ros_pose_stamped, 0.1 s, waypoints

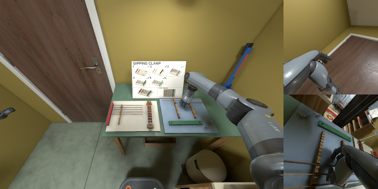R 649 -334 28, 33 1 -95, -84 47 -28, 2, tips 17 33 107, 25 60 109, 6 44 75, -13 40 66. L 340 483 393, 99 -10 10, -8 -97 -24, 96, tips 17 13 122, 29 -106 123, 6 -107 125, -18 -107 121. Base. Head 0 46. Camera 156 0 648, 69 0 -73, 0 -100 0
right_pose: {position: {x: 0.6487, y: -0.3339, z: 0.0282}, orientation: {x: -0.508, y: 0.845, z: -0.082, w: 0.143}}
right_gripper: {position: 0.0024}
right_thumb: {thumb_x: 0.0170, thumb_y: 0.0328, thumb_z: 0.1075}
right_index: {index_x: 0.0251, index_y: 0.0596, index_z: 0.1090}
right_middle: {middle_x: 0.0056, middle_y: 0.0438, middle_z: 0.0745}
right_ring: {ring_x: -0.0131, ring_y: 0.0404, ring_z: 0.0663}
left_pose: {position: {x: 0.3396, y: 0.4833, z: 0.3933}, orientation: {x: -0.660, y: 0.117, z: -0.740, w: 0.053}}
left_gripper: {position: 0.0960}
left_thumb: {thumb_x: 0.0169, thumb_y: 0.0127, thumb_z: 0.1220}
left_index: {index_x: 0.0291, index_y: -0.1060, index_z: 0.1235}
left_middle: {middle_x: 0.0056, middle_y: -0.1069, middle_z: 0.1246}
left_ring: {ring_x: -0.0180, ring_y: -0.1070, ring_z: 0.1210}
base: {forward: 0.0000, left: 0.0000, turn_left: 0.000}
head: {pan: 0.001, tilt: 0.798}

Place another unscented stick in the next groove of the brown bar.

right_pose: {position: {x: 0.6483, y: -0.3341, z: 0.0294}, orientation: {x: -0.508, y: 0.846, z: -0.080, w: 0.139}}
right_gripper: {position: 0.0000}
right_thumb: {thumb_x: 0.0170, thumb_y: 0.0402, thumb_z: 0.1075}
right_index: {index_x: 0.0237, index_y: 0.0510, index_z: 0.1092}
right_middle: {middle_x: 0.0056, middle_y: 0.0439, middle_z: 0.0737}
right_ring: {ring_x: -0.0132, ring_y: 0.0404, ring_z: 0.0664}
left_pose: {position: {x: 0.3391, y: 0.4830, z: 0.3934}, orientation: {x: -0.658, y: 0.122, z: -0.742, w: 0.049}}
left_index: {index_x: 0.0291, index_y: -0.1059, index_z: 0.1235}
base: {forward: -0.0008, left: -0.0001, turn_left: 0.000}
head: {pan: 0.005, tilt: 0.799}
